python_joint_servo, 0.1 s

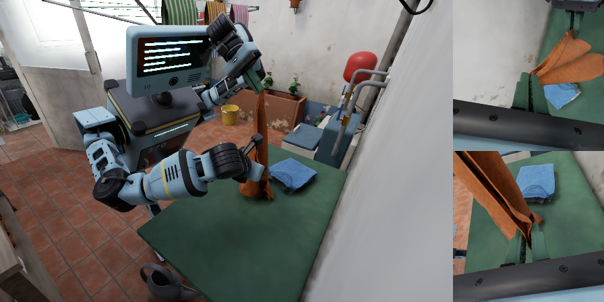R joints 122 16 -61 66 -67 78 -47, 611 32 1000, -9 78 -62, 99 12 0, 10. L joints 163 21 -74 88 -99 107 -21, 538 103 1233, 71 8 -70, -70 -7 -71, 3. Torso joints 281. Base. Camera 890 -416 1409, -57 62 -55, 72 69 3
right.servo_j([2.121, 0.274, -1.072, 1.152, -1.166, 1.355, -0.812])
right.gripper.move(0.010)
left.servo_j([2.848, 0.371, -1.286, 1.533, -1.726, 1.876, -0.373])
left.gripper.move(0.003)
torso.move(0.281)
base.move(0.000, 0.000, 0.000)

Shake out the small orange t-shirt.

right.gripper.move(0.005)
left.gripper.move(0.006)
